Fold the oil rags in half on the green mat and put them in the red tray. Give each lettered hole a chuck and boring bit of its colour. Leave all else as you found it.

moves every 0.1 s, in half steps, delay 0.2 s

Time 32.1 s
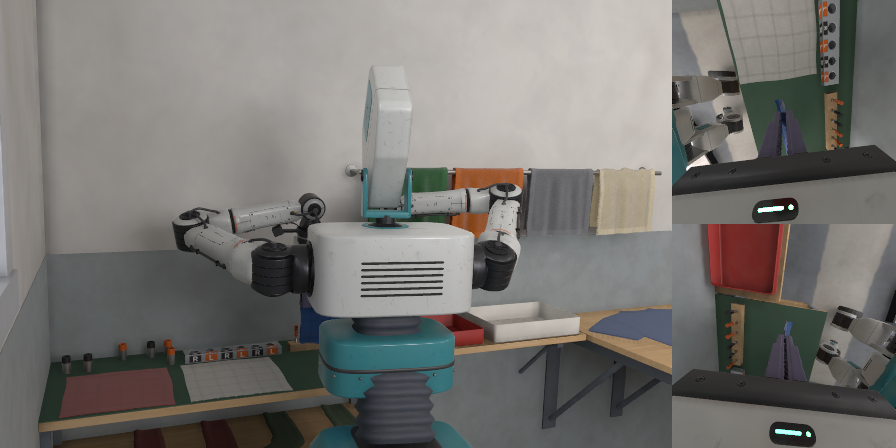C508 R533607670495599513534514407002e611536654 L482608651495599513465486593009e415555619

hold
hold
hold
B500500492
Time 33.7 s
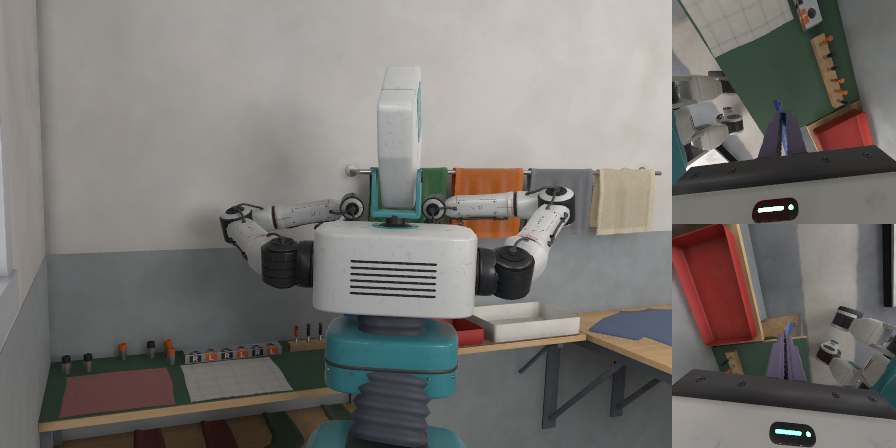C508 R565608664499599514505514401002e634536626 L510608662499599514495486599009e437555651

hold
hold
hold
hold
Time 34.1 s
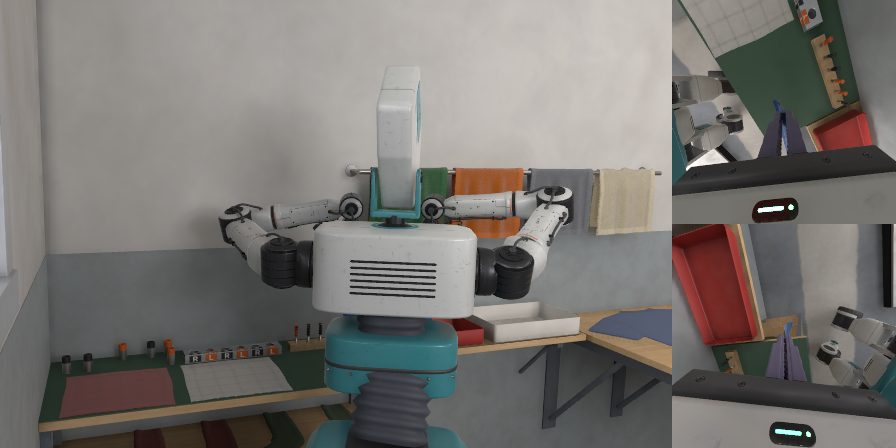C508 R564608665499599514505514401002e634536626 L510608661499599514494486599009e437555651

R514500508502498501500 L513500505502498501500
R528500515504496501500 L528500511504496501500
R535500520504496501500 L535500515504494501500
R534500522504494500500 L535500515504494500500
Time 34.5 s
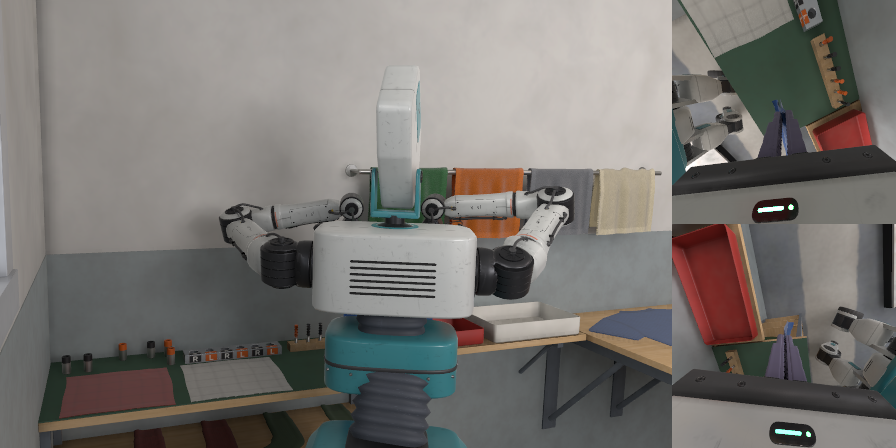C508 R565607665499599515506515401002e635537626 L511608662499599515494485599009e438555651

R536500524504494500500 L536500518506494500500
R539500528506494500500 L538500519506494500500
R540500530506494500500 L539500521506494500500
R539500532506494500500 L541500522506492500500
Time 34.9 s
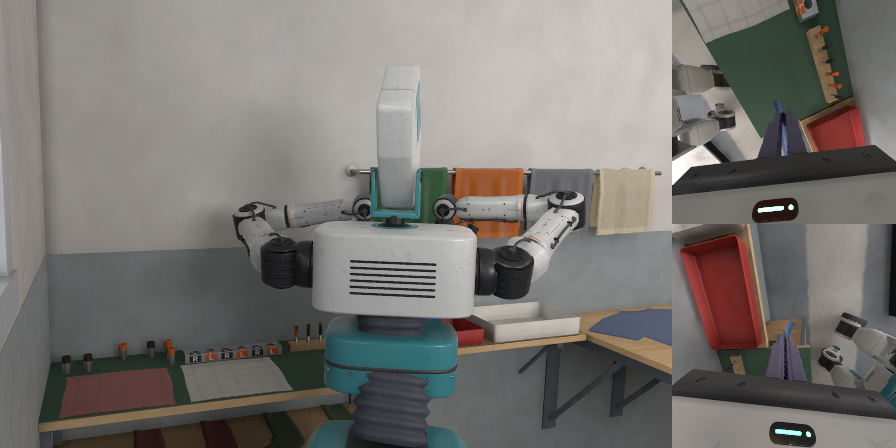C508 R573607670498598518510518402002e641539622 L519608665497598518490482598009e446554655

R539500537506492500500 L540498524506492500500
R539500537508492501500 L541498527506492500500
R539500538508492501500 L541500528508492501500
R537500542508492501500 L539500528508492501500
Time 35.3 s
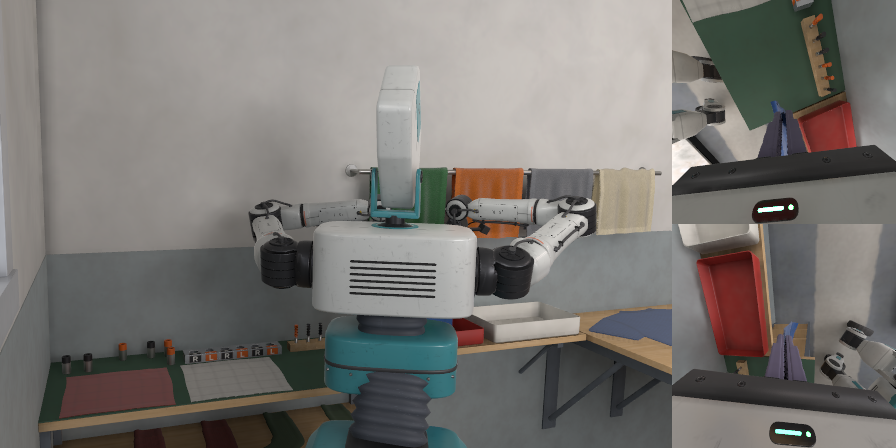C508 R581607676496598522514522403002e645542619 L526608670496598522485478596009e456552657

R535500543508490501500 L538500530508492501500
R534500545508490501500e507506494 L537500531508490501500
R531500546508492501500 L535500533508490501500
R531498548508490501500 L533498532508492501500
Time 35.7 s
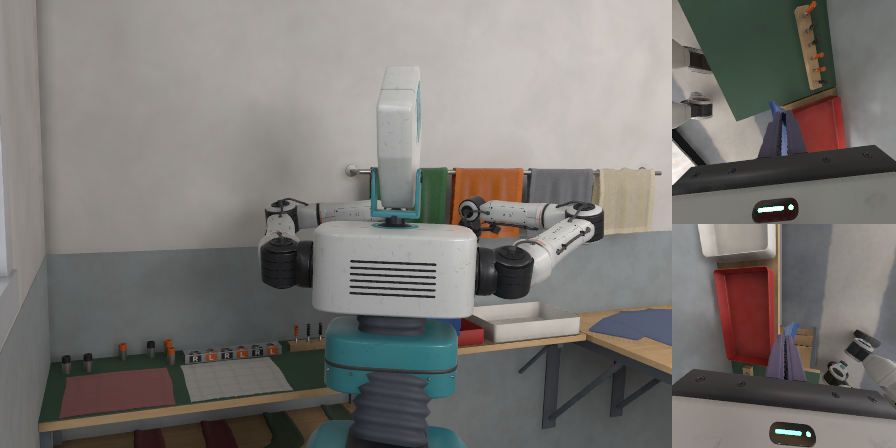C508 R590608687493596527522528406002e649545617 L536608677493596527479472594009e467551658

R526500549510490502500 L530500533508492501500
R524500550510490502500 L528500532510490502500
R520500548510492502500 L524500533510492502500
R517500550510494502500 L521500536510494502500
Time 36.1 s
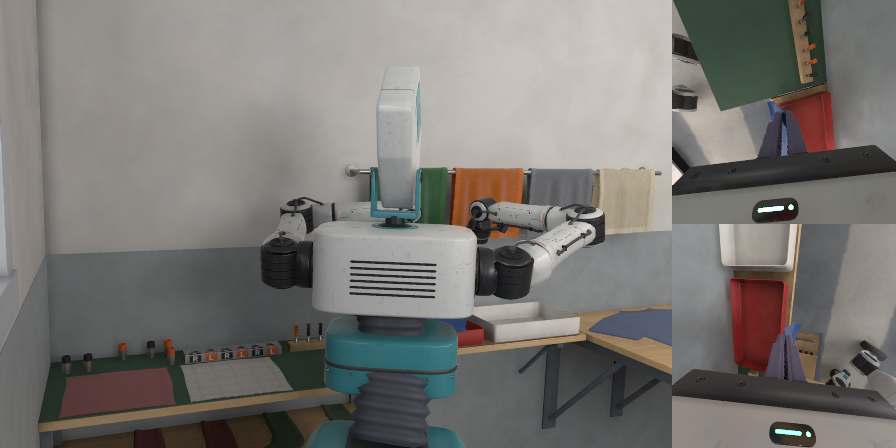C508 R596608697490594532528533410002e649547617 L543608684489594531472467590009e476551658

R514502553512496502500 L518502541512496502500
R512502558515498506500 L516502547514500503500
R510504564515500506500 L512504552516500504500
R507506565516500504500 L509506555514500503500
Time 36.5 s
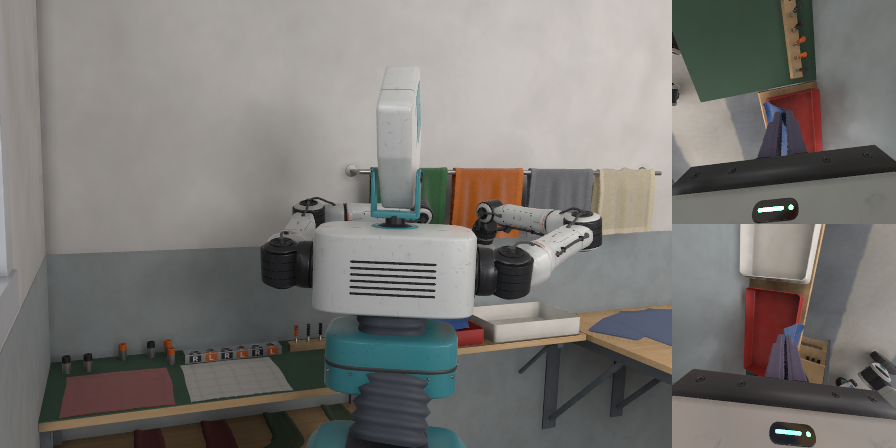C508 R600608709486592538532540414002e648550619 L548608692485591538468459586009e484550657

R503508565514500503500e484512520 L506508558514500503500
R499508564514500503500e481512523 L501510558513500505500
R496510561514502503500e479510522 L496510556513500505500
R493510557513502505500 L494510554514502503500
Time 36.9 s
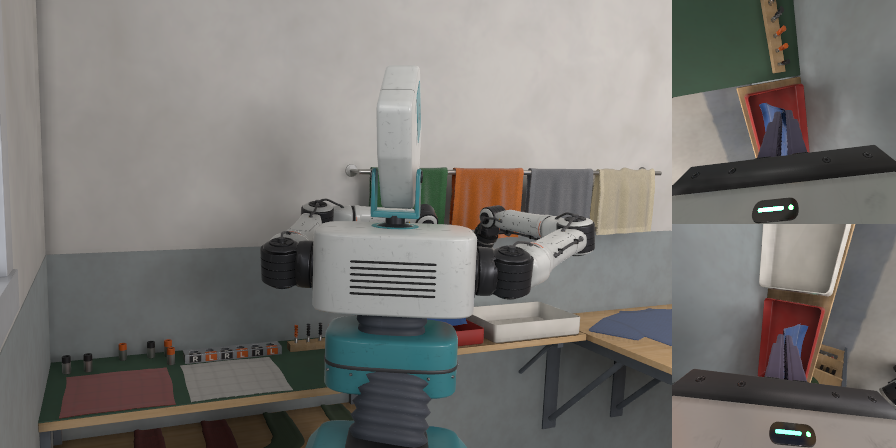C508 R602609723482587547530550419002e645554623 L550609705482586547470450581009e489551656

R491510552513500505500 L492510548512500502500
R488510547511500504500 L490512543509500504500
R488514543508500501500 L489514541507500503500
R488514543508500501500 L487516540507500503500
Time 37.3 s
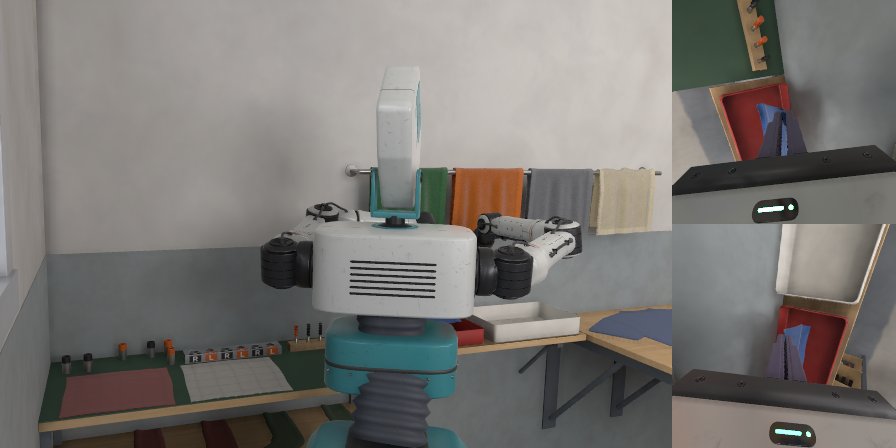C508 R600612735480581555528558424002e640557628 L549612716479581555472442576009e492553656

R489516539507500503500 L488518538506502500500
R488518536507500503500 L491518535506502500500
R489518534506500502500 L489516534506500502500
R490516531506500502500 L490518531506500502500
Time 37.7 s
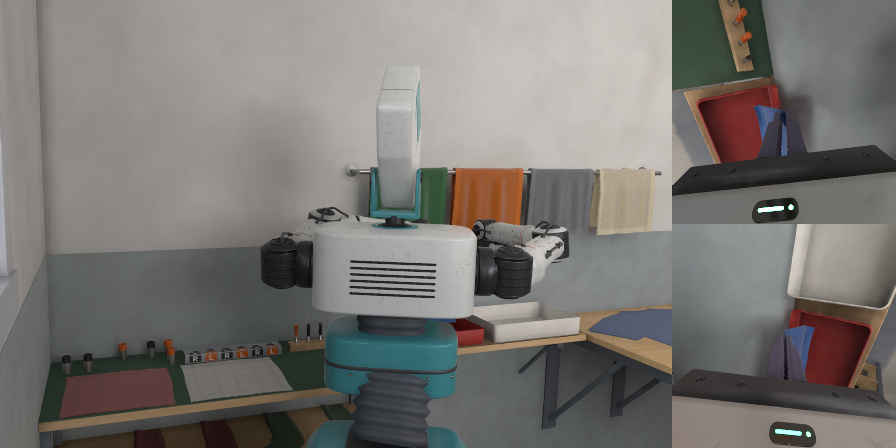C508 R597615745478578559527563427002e634561633 L546615725478578559473437573009e492556656

R491516529506500500500 L490516531506500502500
R493514525504500500500 L490514526504500501500
R494508515 L494508515
R498502506502502501500 L498502506503500499495
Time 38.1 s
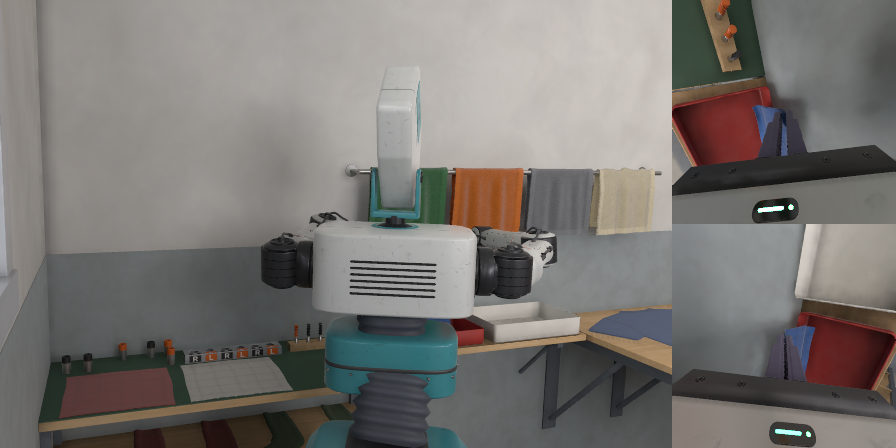C508 R595618751477575562526566429002e628565637 L544619732477575562474434571009e493559656

hold
L500498500500500500500
hold
L501500498
